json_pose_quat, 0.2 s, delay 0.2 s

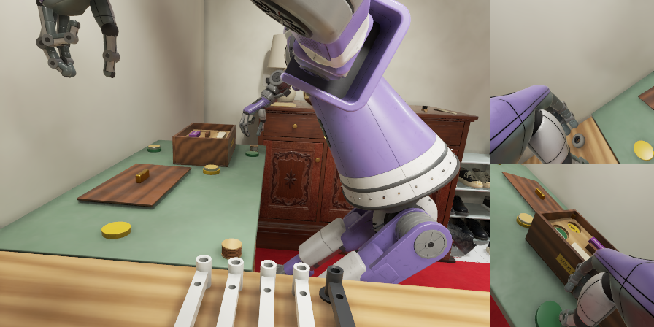R 228 -476 850, 0 0 -100, 94 34 0, 27, tips 15 26 125, 24 68 126, 6 68 125, -10 40 66. L 441 298 1072, 0 0 -100, -100 2 0, 45, tips 15 -9 125, 21 -71 127, 4 -67 126, -10 -40 66. Base. Camera 170 769 1072, 6 -96 -27, -100 -8 4
{"right": {"position": [0.228, -0.476, 0.850], "rotation": [0.002, 0.574, 0.819, -0.001], "gripper": 0.027, "thumb": [0.015, 0.026, 0.125], "index": [0.024, 0.068, 0.126], "middle": [0.006, 0.068, 0.125], "ring": [-0.010, 0.040, 0.066]}, "left": {"position": [0.441, 0.298, 1.072], "rotation": [0.002, 0.699, -0.715, -0.001], "gripper": 0.045, "thumb": [0.015, -0.009, 0.125], "index": [0.021, -0.071, 0.127], "middle": [0.004, -0.067, 0.126], "ring": [-0.010, -0.040, 0.066]}, "base": [0.000, 0.000, 0.000]}

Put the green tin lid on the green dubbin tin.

{"right": {"gripper": 0.064, "thumb": [0.015, 0.007, 0.125], "index": [0.024, 0.086, 0.126], "middle": [0.006, 0.086, 0.125]}, "left": {"thumb": [0.015, -0.009, 0.124]}}
